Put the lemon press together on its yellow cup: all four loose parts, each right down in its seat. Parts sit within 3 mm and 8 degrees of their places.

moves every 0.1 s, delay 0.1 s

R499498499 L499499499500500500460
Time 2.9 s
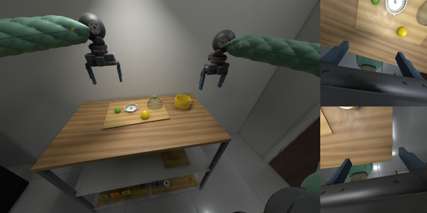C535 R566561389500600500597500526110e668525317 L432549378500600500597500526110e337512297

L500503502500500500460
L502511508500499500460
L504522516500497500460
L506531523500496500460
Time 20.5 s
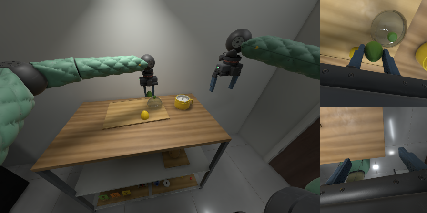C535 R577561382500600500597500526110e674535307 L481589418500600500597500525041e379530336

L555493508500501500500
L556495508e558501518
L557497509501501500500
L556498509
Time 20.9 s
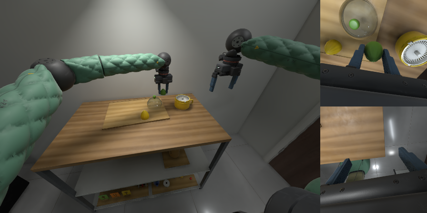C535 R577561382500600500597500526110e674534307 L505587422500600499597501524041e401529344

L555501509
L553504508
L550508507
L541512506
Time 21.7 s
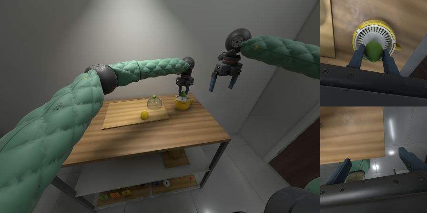C535 R576561381500600500597500526110e673534307 L539595428499600500597501523041e438535350

hold
hold
hold
L500499499500500499500
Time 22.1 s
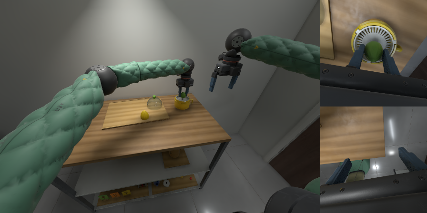C535 R576561381500600500597500526110e673534307 L539597428499600500597501523041e438536350

L499501500
L499502500
L499503499
L500503498
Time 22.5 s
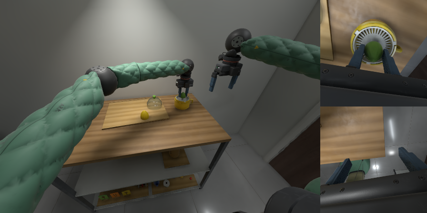C535 R576561381500600500597500526110e673534307 L539598428500600500597500523041e438537350

L499504499
L499503499
L499504499
L499503498
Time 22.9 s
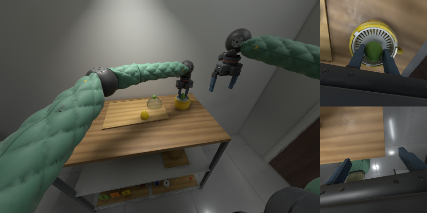C535 R576561381500600500597500526110e673534307 L539600428500600500597500523041e438538350

L499504498
L499503499
L500503499
L500503498
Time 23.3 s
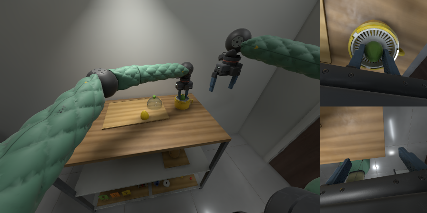C535 R576561381500600500597500526110e673534307 L539602428500600500597500523041e437539351

L499503498
L499502499
hold
L499498499
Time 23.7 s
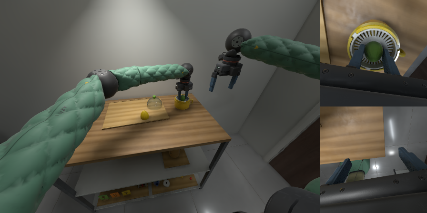C535 R576561382500600500597500526110e673534307 L539603428500600500597500523041e438540351

hold
hold
hold
hold
hold
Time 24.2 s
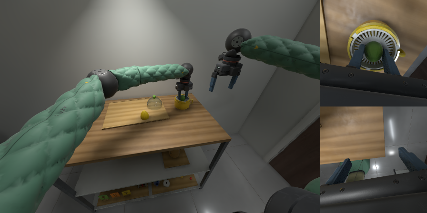C535 R576561381500600500597500526110e673534307 L539603428500600500597500523041e437540351

L500498499500500500513
hold
hold
hold
L499496498
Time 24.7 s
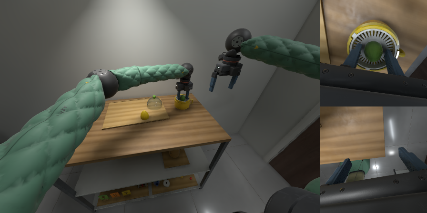C535 R576561381500600500597500526110e673534307 L539603428500600500597500523054e438540351

L499486498
L498475498
L494465496
L487462493500499500526
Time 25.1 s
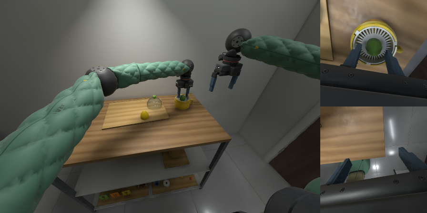C535 R576561381500600500597500526110e673534307 L538597428500600500597500523054e437537350

L474465486
L462475479
L452485475
L450494473
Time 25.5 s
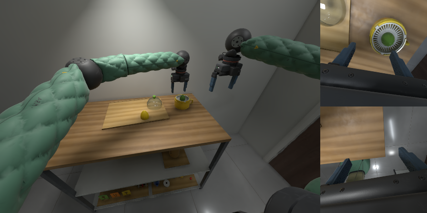C535 R576561381500600500597500526110e673534307 L526584422500600501597500524080e425529349

L448500472499499500500
L449504472
L450508473e451504487
L449511473499499500500
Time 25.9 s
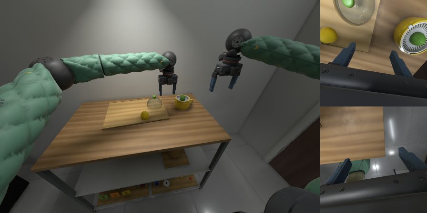C535 R577561382500600500597500526110e674534307 L506585411500600500597500524080e401528344

L450513473
L451516473
L453518474
L456520476500499500500
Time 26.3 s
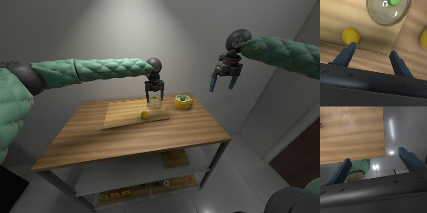C535 R577561382500600500597500526110e674535307 L483593399500600500597500525080e374531334

L464520480e470511485
L473518485
L484515491
L492511495
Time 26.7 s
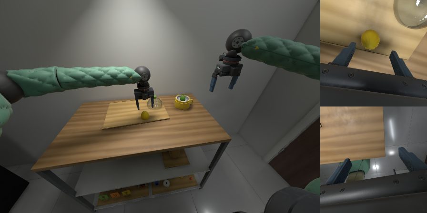C535 R577561382500600500597500526110e674535307 L472600393500600500597499526080e364533329

L496506497
hold
hold
hold
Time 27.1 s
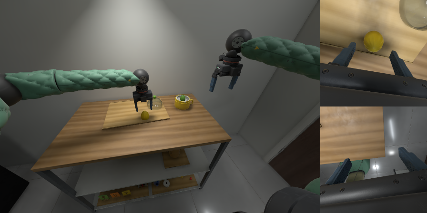C535 R577561382500600500597500526110e674535307 L471603392500600500597500526080e362535327

L500509499
L500520499
L499527499
L499527500500499500500
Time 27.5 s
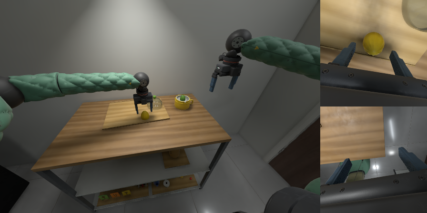C535 R577561382500600500597500526110e674535307 L471608392500600500597500526080e362538328

L499521499
L500514499
L500507498
hold
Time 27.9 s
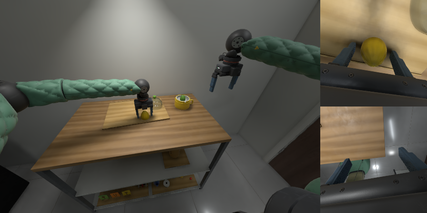C535 R577561382500600500597500526110e674535307 L471617392500600500596500527080e362543329

hold
L499498499500500500467
hold
hold
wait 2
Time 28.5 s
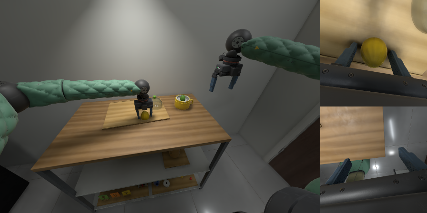C535 R577561382500600500597500526110e674535307 L471617392500600500596500527063e362543329

hold
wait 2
L503489501
L507479503
L519470509e522486512
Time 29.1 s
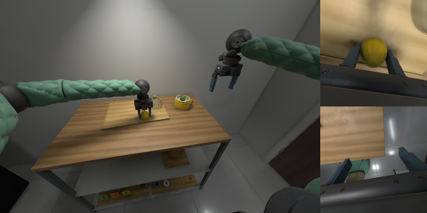C535 R577561382500600500597500526110e674535307 L471616392500600500596500527056e363543329

L531468515
L540469520
L542474521
L543476522
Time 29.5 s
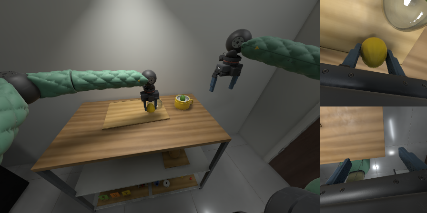C535 R577561382500600500597500526110e674535307 L483604399500600499596500527056e374537335

L545477523
L546479523
L547480523e556495517
L548482524e560496516
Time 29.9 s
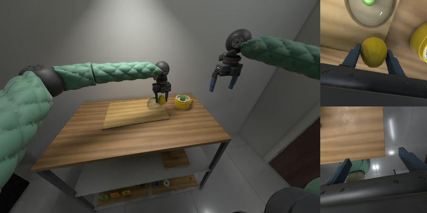C535 R577561382500600500597500526110e674535307 L501595408500600499596500527056e393533343

L547485524
L548487523
L547490523
L544495522502500500500
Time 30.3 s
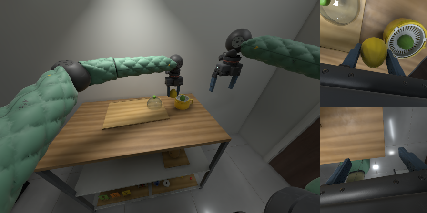C535 R577561382500600500597500526110e674534307 L521589419500600499596500527056e416531348

L538502520
L526511513
L514518507
L505519503
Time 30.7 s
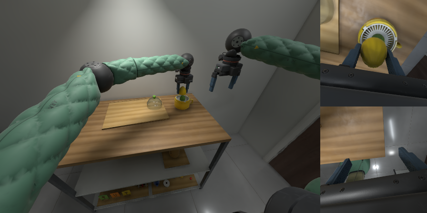C535 R576561381500600500597500526110e673534307 L537590427500600500596500527056e435533350

L500514500
L499506499
hold
hold
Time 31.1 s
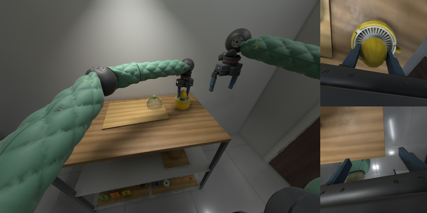C535 R576561381500600500597500526110e673534307 L539597428500600500596500527056e438537350

hold
L499499498
L499500498
L499502498
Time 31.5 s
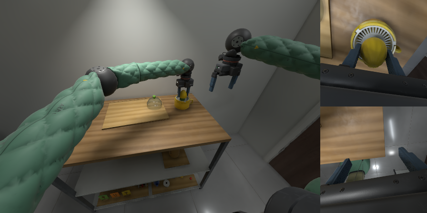C535 R576561381500600500597500526110e673534307 L539597428500600500596500527056e438537350

L499503499499500499500
L499503499
L499503499500500500500
L499503498
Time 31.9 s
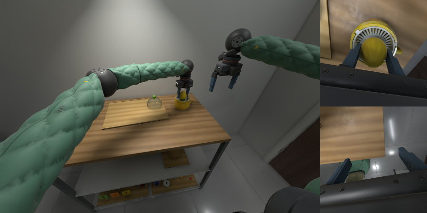C535 R576561381500600500597500526110e673534307 L539599428501600499596500527056e437538351

L500503498
L499503499
L499504499
L499504499
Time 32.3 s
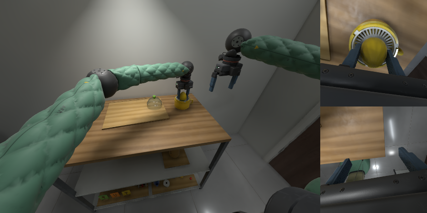C535 R576561381500600500597500526110e673534307 L539601428500600500596500527056e437540351

L499503498
L499503498
L499503499
L499503499
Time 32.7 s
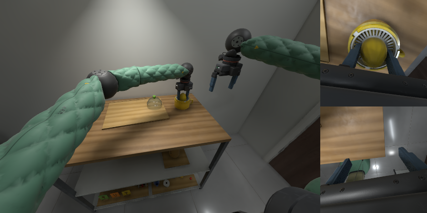C535 R576561381500600500597500526110e673534307 L539603428500600500596500527056e437540351

hold
L499498499
hold
hold
hold
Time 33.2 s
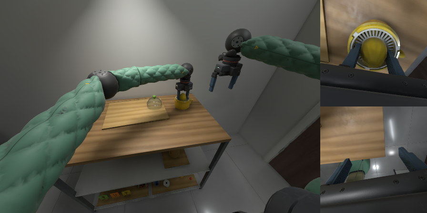C535 R576561382500600500597500526110e673534307 L539603428500600500596500527056e437541351

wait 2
L500498498500500500510
L500498498500500500508
hold
L499498499
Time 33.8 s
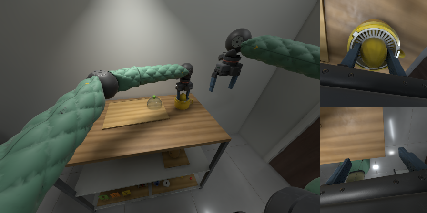C535 R576561381500600500597500526110e673534307 L539603428500600500596500527065e437541351

L499496499
L499486499
L499473499
L499458499
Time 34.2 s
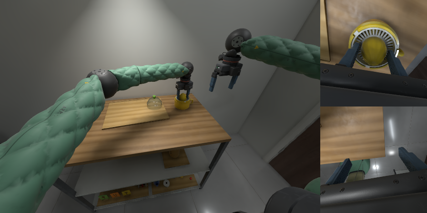C535 R576561381500600500597500526110e673534307 L539600428500600500596500527064e437540351

L498448498500500500484
L495442498
L490443499
L482446499
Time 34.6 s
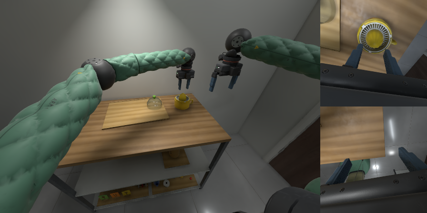C535 R576561381500600500597500526110e673534307 L537576428500600500596500527048e437527349

L472453498
L460468498
L451483498
L448501498
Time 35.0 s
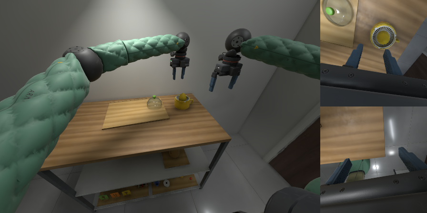C535 R576561382500600500597500526110e673534307 L524563428500600500596500527048e429520347

L446514498
L448525498
L451530498e464518497
L456533498
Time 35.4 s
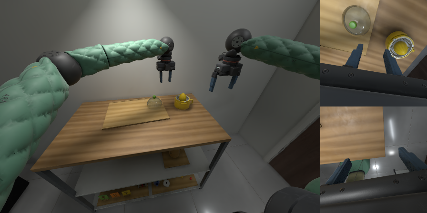C535 R577561382500600500597500526110e674534307 L503570427500600500596500527048e409523345

L461534498
L469534498
L478529498
L487521498
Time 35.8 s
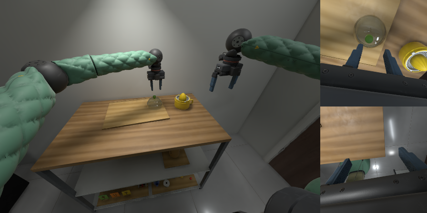C535 R577561382500600500597500526110e674534307 L488585427500600500596500527048e394530342

L494513498
hold
L499501499
hold
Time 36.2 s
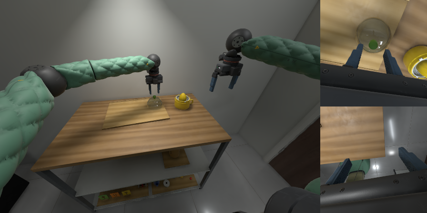C535 R577561382500600500597500526110e674535307 L486590427500600500596500527048e391534342

hold
L498505499
L498512499501501500500
L498517499
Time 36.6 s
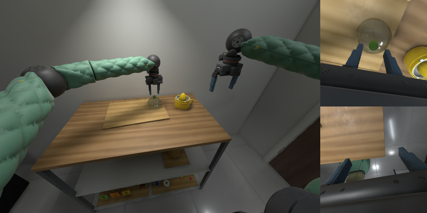C535 R577561382500600500597500526110e674534307 L485592427500600500596500527048e391535342

L499515499
L499513499
L500509499
hold
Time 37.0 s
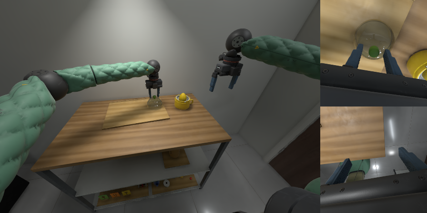C535 R577561382500600500597500526110e674534307 L485599427500600500597500526048e390538342

hold
L499498498500500500466
hold
hold
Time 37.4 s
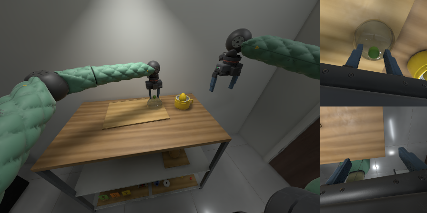C535 R577561382500600500597500526110e674534307 L485600427500600500597500526040e390539342

hold
hold
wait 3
L502487499
L507476499
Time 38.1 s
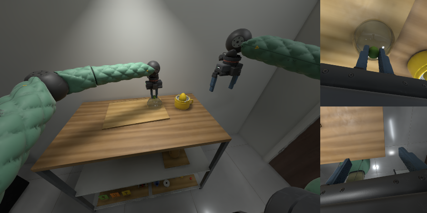C535 R577561382500600500597500526110e674534307 L485600427500600500597500526023e390539342

L518464499
L529460499
L538457500
L543460500e545482508
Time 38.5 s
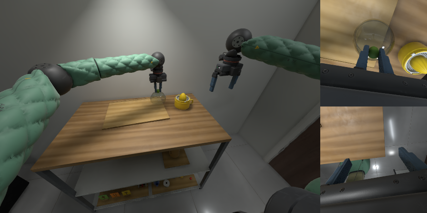C535 R577561381500600500597500526110e674535307 L495585427500600500597500526023e397533344

L545463500
L547465499
L548469499
L549473500
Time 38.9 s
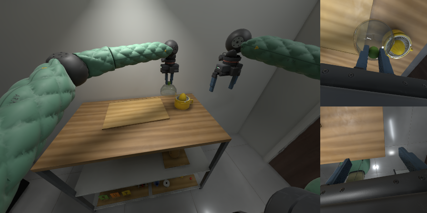C535 R577561382500600500597500526110e674534307 L514571428500600500597500526023e414525346

L550480499
L546490499
L536505499
L524519499
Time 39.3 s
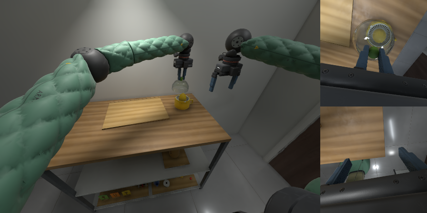C535 R577561382500600500597500526110e673534307 L534565428500600500597501526023e434521347

L512529499
L503531499
L500526498
L499515498
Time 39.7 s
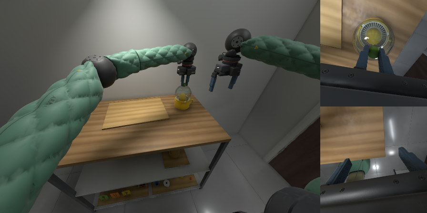C535 R576561382500600500597500526110e673534307 L539577428500600500597500526023e439527349

L500506498
L499502498500500499500
hold
hold
